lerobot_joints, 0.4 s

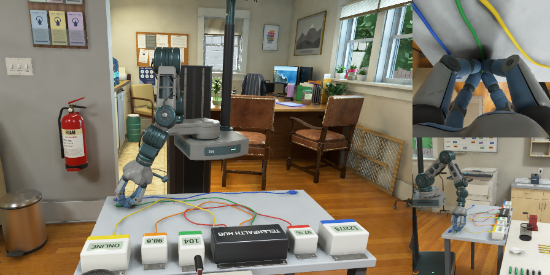R joints 93 -74 39 121 26 16 32, 318 -409 22, -11 -41 -90, 53 -80 30, 7, tips 0 -13 157, 13 0 157, 0 13 157, -13 0 158. Torso joints 577. Base. Camera 1267 -503 509, -89 37 -26, 38 92 3
{"j1.pos": 93.2, "j2.pos": -74.4, "j3.pos": 39.4, "j4.pos": 120.6, "j5.pos": 26.4, "j6.pos": 16.3, "j7.pos": 32.2, "grip.pos": 5, "thumb_x.pos": 0.0, "thumb_y.pos": -13.1, "thumb_z.pos": 157.4, "index_x.pos": 13.2, "index_y.pos": 0.0, "index_z.pos": 157.4, "middle_x.pos": 0.0, "middle_y.pos": 13.3, "middle_z.pos": 157.3, "ring_x.pos": -13.3, "ring_y.pos": 0.0, "ring_z.pos": 157.5, "t1.pos": 576.8, "forward.pos": 0.0, "left.pos": 0.0, "turn_left.pos": 0.0}

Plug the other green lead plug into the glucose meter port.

{"j1.pos": 96.2, "j2.pos": -64.7, "j3.pos": 40.6, "j4.pos": 113.6, "j5.pos": 21.0, "j6.pos": 18.7, "j7.pos": 20.4, "grip.pos": 5, "thumb_x.pos": 0.0, "thumb_y.pos": -13.4, "thumb_z.pos": 157.4, "index_x.pos": 12.7, "index_y.pos": 0.0, "index_z.pos": 157.3, "middle_x.pos": 0.0, "middle_y.pos": 13.1, "middle_z.pos": 156.5, "ring_x.pos": -12.9, "ring_y.pos": 0.0, "ring_z.pos": 157.4, "t1.pos": 576.8, "forward.pos": 0.1, "left.pos": 0.0, "turn_left.pos": 0.0}
